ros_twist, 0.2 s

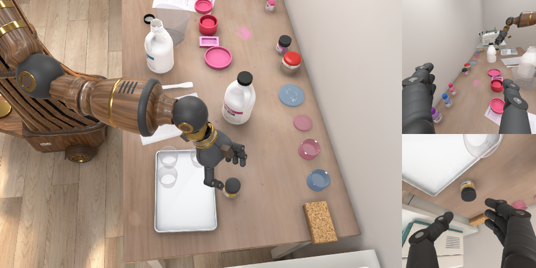R 627 -676 891, 40 -25 -88, 61 79 5, 60, tips 0 -40 145, 23 38 147, 0 38 147, -23 38 147. L 716 190 1020, 34 -93 -12, -92 -30 -27, 126, tips 0 76 145, 23 -74 147, 0 -74 147, -23 -74 147. Camera 495 -965 1677, 9 46 -89, 99 -12 4

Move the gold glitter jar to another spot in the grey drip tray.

right_twist: {linear: {x: 0.037, y: -0.022, z: -0.124}, angular: {x: 0.00, y: 0.00, z: -0.05}}
right_gripper: {position: 0.061}
right_thumb: {thumb_x: 0.000, thumb_y: 0.000, thumb_z: 0.000}
right_index: {index_x: 0.000, index_y: 0.000, index_z: 0.000}
right_middle: {middle_x: 0.000, middle_y: 0.000, middle_z: 0.000}
right_ring: {ring_x: 0.000, ring_y: 0.000, ring_z: 0.000}
left_twist: {linear: {x: 0.011, y: -0.005, z: -0.001}, angular: {x: 0.00, y: 0.00, z: 0.00}}
left_gripper: {position: 0.126}
left_thumb: {thumb_x: 0.000, thumb_y: 0.000, thumb_z: 0.000}
left_index: {index_x: 0.000, index_y: 0.000, index_z: 0.000}
left_middle: {middle_x: 0.000, middle_y: 0.000, middle_z: 0.000}
left_ring: {ring_x: 0.000, ring_y: 0.000, ring_z: 0.000}
